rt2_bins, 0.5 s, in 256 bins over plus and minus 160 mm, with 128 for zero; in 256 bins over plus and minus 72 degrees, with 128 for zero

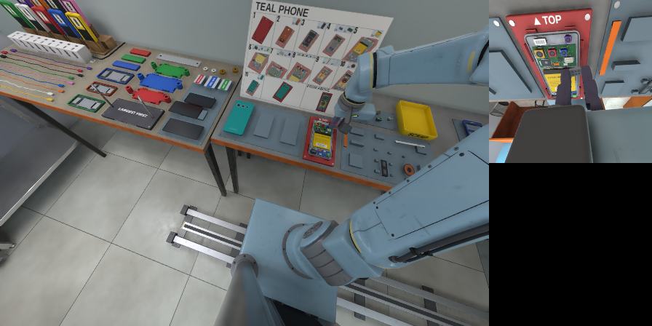R 451 26 874, 0 -1 -100, 15 -99 1, 16. Base. Camera 1 204 1310, 44 14 -89, 31 -95 0

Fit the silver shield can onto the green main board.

0 128 163 120 128 128 115 255 128 128 128
